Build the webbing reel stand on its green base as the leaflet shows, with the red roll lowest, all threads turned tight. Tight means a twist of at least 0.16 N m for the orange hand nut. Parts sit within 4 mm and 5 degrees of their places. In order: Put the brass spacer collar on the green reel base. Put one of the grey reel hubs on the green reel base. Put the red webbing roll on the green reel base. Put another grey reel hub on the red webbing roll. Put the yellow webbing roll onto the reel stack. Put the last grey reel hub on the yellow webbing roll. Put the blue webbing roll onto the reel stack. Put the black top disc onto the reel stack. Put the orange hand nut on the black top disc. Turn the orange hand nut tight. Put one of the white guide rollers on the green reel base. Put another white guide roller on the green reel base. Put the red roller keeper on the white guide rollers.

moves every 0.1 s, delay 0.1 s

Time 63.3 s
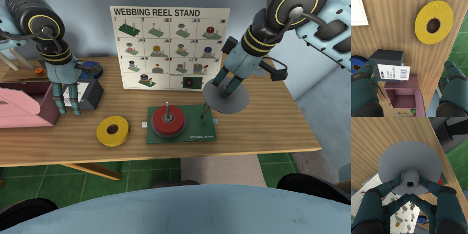C560 R532577320484598512441501419031t518478631i519524631m481506626r481494626e610552288 L423589324477597500501500400112t519575627i519426626m481425627r481574627e385527267

R431498494
R431501494
R431503494
R434505495
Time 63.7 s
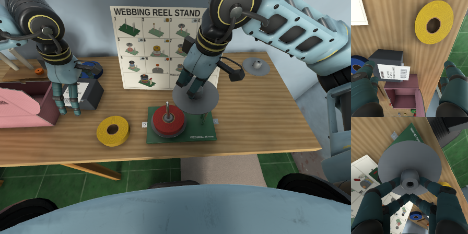C560 R509577319485598512441501419031t518478631i519524631m481506626r481494626e591551303 L424589324478597500501500400112t519575627i519426626m481425627r481574627e385527267

R447512495
R463518496
R480516498
hold
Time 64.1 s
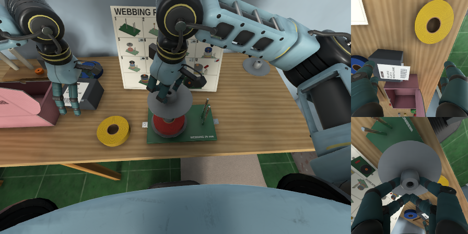C560 R493581318485598512441501419031t518478631i519524631m481506626r481494626e574550309 L424589324478597500501500400112t519575627i519426626m481425627r481574627e386527266

hold
hold
hold
hold
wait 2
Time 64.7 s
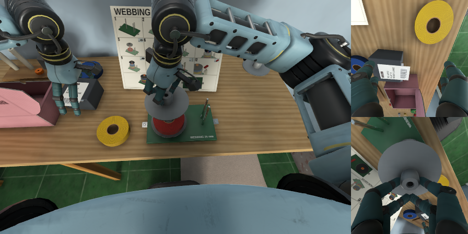C560 R491582318484598512441500419031t518478631i519524631m481506626r481494626e573551310 L424589324478597500501500400112t519575627i519426626m481425627r481574627e385527266

R502500500
hold
hold
R502499499
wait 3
R501501498
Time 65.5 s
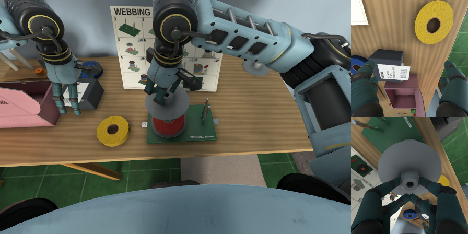C560 R491582318484598512441500419031t518478631i519524631m481506626r481494626e573552310 L424589324478597500501500400112t519575627i519426626m481425627r481574627e385527266

R501503497499500501500
R500505497
R500506498
R501506499
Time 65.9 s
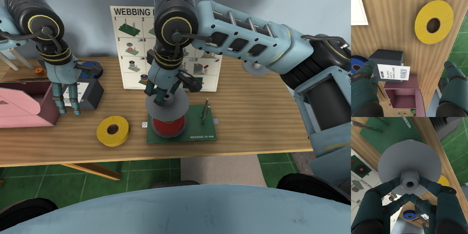C560 R491584318483598512441499419031t518478631i519524631m481506626r481494626e573552310 L424589324478597500501500400112t519575627i519426626m481425627r481574627e385527266

R501507499
R501506499
R501506499
R501506499
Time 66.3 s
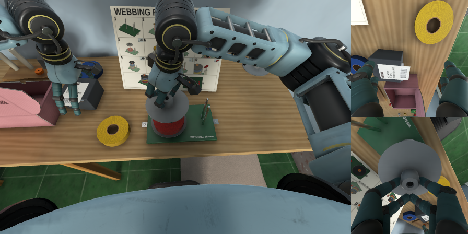C560 R491586318483598511441499419031t518478631i519524631m481506626r481494626e574553309 L424589324478597500501500400112t519575627i519426626m481425627r481574627e385527266

R501506499
hold
R501502499
Rt500520493i500467485m500489494
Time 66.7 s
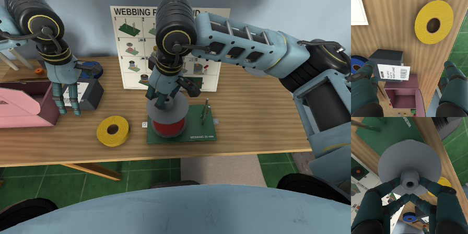C560 R491588318483598511441499419031t518478631i519524631m481506626r481494626e574554309 L424589324478597500501500400112t519575627i519426626m481425627r481574627e385527266

hold
hold
R501509499
R501519499
R501528498
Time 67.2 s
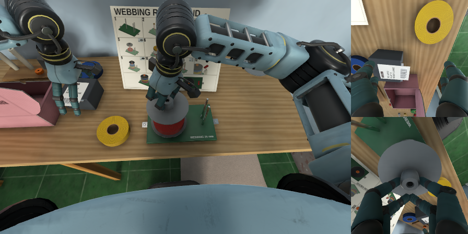C560 R491589318483598511441499419031t518478631i519524631m481506626r481494626e574555309 L424589324478597500501500400112t519575627i519426626m481425627r481574627e385527266

R501532499
R501533499
R501532499
R501526499
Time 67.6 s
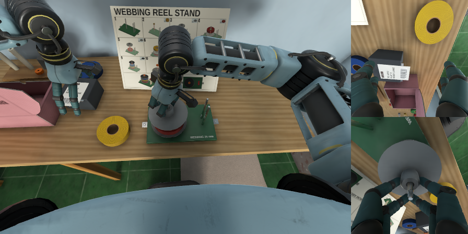C560 R491600318483598511441499419031t518478631i519524631m481506626r481494626e575560308 L424589324478597500501500400112t519575627i519426626m481425627r481574627e385527266

R501520499t500515495i500474490m500491495r500508495
R501512498t500505499i500491498m500497499r500503499
Rt500499500i500501500m500501500r500499500
Rt500497500i500503500m500503500r500497500
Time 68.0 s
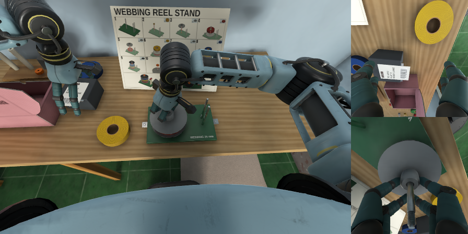C560 R491607318483598511441499419032t518477631i519525631m481506626r481494626e576563308 L424589324478597500501500400112t519575627i519426626m481425627r481574627e385527266

Rt500495500i500505500m500505500r500495500
Rt500490500i500510500m500518503r500482503
Rt500492500i500507500m500520504r500480504
Rt500497500i500502500m500518504r500482504
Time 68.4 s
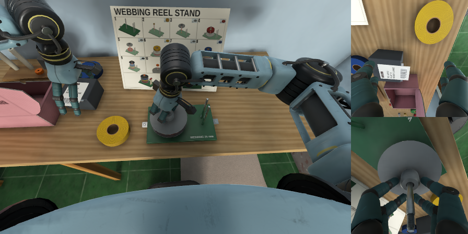C560 R491607317483598511441499419046t518470631i519532632m481516628r481484628e576563307 L424589324478597500501500400112t519575627i519426626m481425627r481574627e385527267

Rm500511502
Rm500506501r500494501
Rm500504501
hold
hold
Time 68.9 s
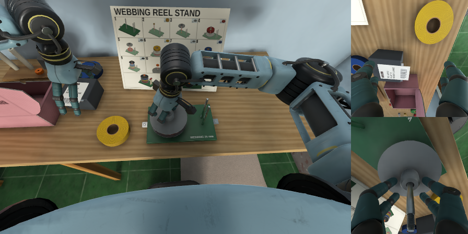C560 R491607317483598511441499419048t518469631i519532632m481531631r481470631e576563307 L424589324478597500501500400112t519575627i519426626m481425627r481574627e385527267

R504485498501502501500 L510505492500495500500
R508468497502504502500t500497500i500502500m500503500r500497501e507484501 L521511485500490499500
R516451498503507503500 L534518475500484498500
R524442501503509504500r500497500 L542523469500480498500
R533439507504511504500 L546526466500478497500
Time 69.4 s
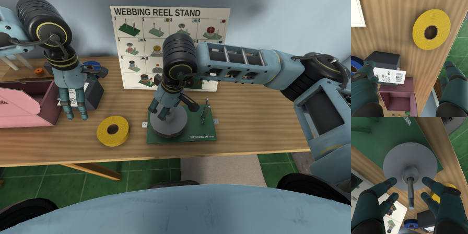C560 R493599317482597514438500421051t518467631i519533631m481533631r481468631e579559308 L429592320478598498510501401112t519575627i519426626m481425627r481574627e387527268

R541441513504512505500 L544529466500478497500
R548450519505512505500 L533532472500481497500e509504515
R554461524506513505500 L520533480500485497500e506506511
R559479529506513505500 L509524489500491498500e503506507
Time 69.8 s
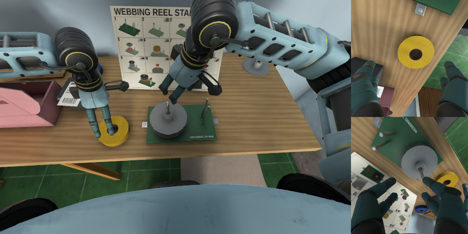C560 R505580321478595521429499430052t518466631i519534631m481534631r481466631e589552304 L442602309482598494534500406112t519575627i519426626m481425627r481574627e390528274

R561496533506514505500
R562510534506513504500
R562518534507513503500
R562522532507512503500 L500500499
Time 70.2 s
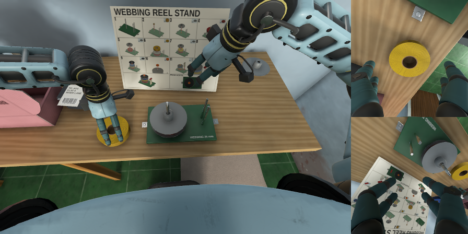C560 R524576331476592530419499441052t518466631i519534631m481534631r481466631e605552293 L444608307484598492541500409112t519575627i519426626m481425627r481574627e390529275

R563523531507512503500
R564522529507512502500
R563520527507512502500
R557517523506511502500
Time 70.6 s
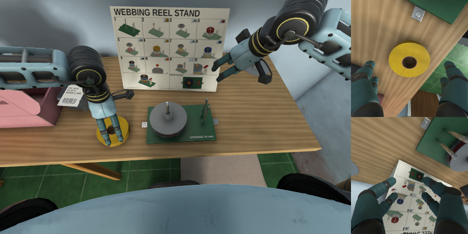C560 R545583342478589540412499453052t518466631i519534631m481534631r481466631e617554277 L444608307484598492541500409112t519575627i519426626m481425627r481574627e390530275

R548514518505509502500
R531509512
R516504506502503500500
hold
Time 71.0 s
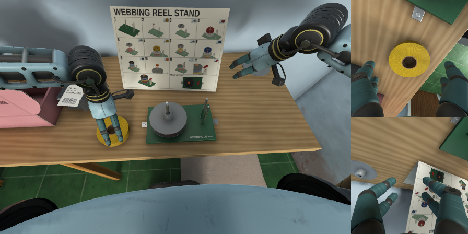C560 R562589349480586547408499462052t518466631i519534631m481534631r481466631e623553267 L444608307484598492541500409112t519575627i519426626m481425627r481574627e390530275

hold
hold
R499499498
Rt500497500i500503500m500504500r500497500
Rt500481501i500519501m500519501r500481501
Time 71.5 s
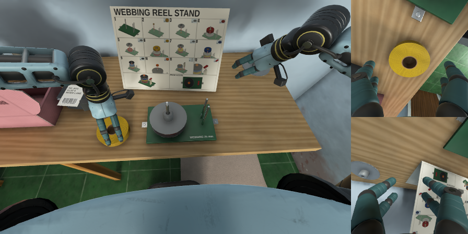C560 R563589350481586548407500463052t518466631i519534631m481534631r481466631e623553266 L444608307484598492541500409112t519575627i519426626m481425627r481574627e390530275

Rt500461495i500541494m500541494r500459495
Rt500448485i500549487m500549487r500449486
Rt500460483i500545480m500544481r500455480
Rt500476485m500528484
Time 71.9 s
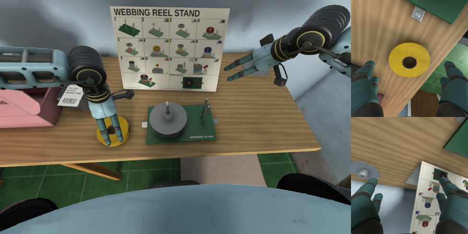C560 R563589350481586548407500463112t518421624i519574626m481574626r481425626e623553266 L444608307484598492541500409112t519575627i519426626m481425627r481574627e390530275

Rr500487490
Rr500495496
hold
L499505499
L497516498500499500500
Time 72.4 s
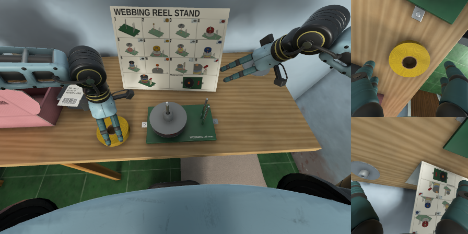C560 R563589350481586548407500463112t518406613i519594613m481594613r481407614e623553266 L444608307484598492541500409112t519575627i519426626m481425627r481574627e390530275

L495525497
L494530497
L495529497501500499500
L496525497
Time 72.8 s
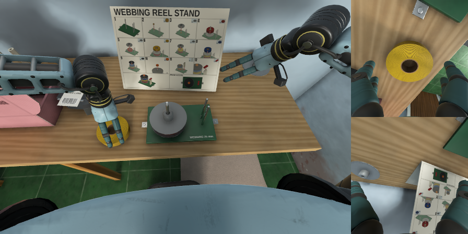C560 R563589350481586548407500463112t518406613i519594613m481595613r481407614e623553266 L443615307484598492542499409112t519575627i519426626m481425627r481574627e390532276

L497518497
hold
hold
hold
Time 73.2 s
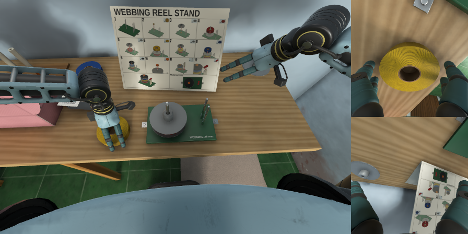C560 R563589350481586548407500463112t518406613i519594613m481595613r481407614e623553266 L442622306484599493542500409112t519575627i519426626m481425627r481574627e390536277

L500500499t500486505i500512505m500515505r500487505
hold
Lm500513504r500488504
Lt500493501i500509502m500507501r500492501
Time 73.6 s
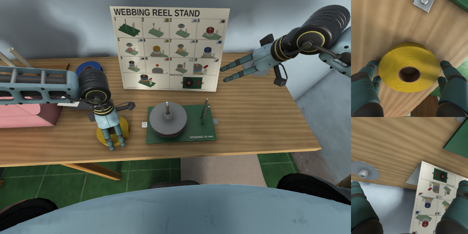C560 R563589350481586548407500463112t518406613i519594613m481595613r481407614e623553266 L442622306485599493541500409112t519565630i519433629m481434630r481567630e389536277

Lt500499500i500502500m500501500r500497500
Lt500491503i500514504m500514504r500487504
Lt500482504i500529505m500529505r500472505
Lt500474503i500541503m500541502r500460503
Li500539503m500540502
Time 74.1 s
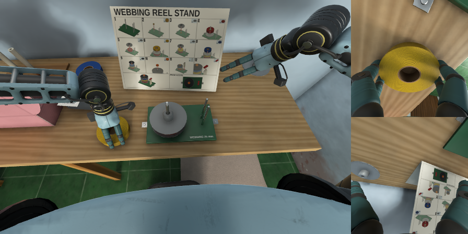C560 R563589350481586548407500463112t518406613i519594613m481595613r481407614e623553266 L442622306484599493541500409105t519560632i519439631m481440632r481561632e389536277

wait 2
Li500539503
hold
L501492500
L503477500
L511461502
